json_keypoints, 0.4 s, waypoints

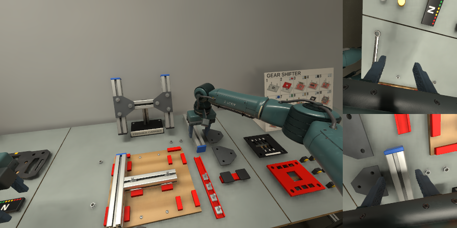R 572 -227 914, -1 1 -100, -1 100 1, 63. L 349 335 993, 0 0 -100, 100 0 0, 58. Base. Camera 115 -16 1381, 79 -15 -59, -18 -98 0
{"right": {"points": [572.7, -227.6, 1033.9, 572.6, -268.7, 913.7, 571.4, -185.3, 914.2]}, "left": {"points": [348.6, 335.2, 1112.6, 387.6, 335.4, 992.6, 309.8, 335.5, 992.5]}, "base": [0.0, 0.0, 0.000]}

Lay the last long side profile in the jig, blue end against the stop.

{"right": {"points": [588.4, -225.9, 1026.6, 588.6, -267.3, 906.5, 587.5, -183.8, 906.7]}, "left": {"points": [348.5, 335.3, 1112.6, 387.5, 335.4, 992.6, 309.7, 335.5, 992.5]}}
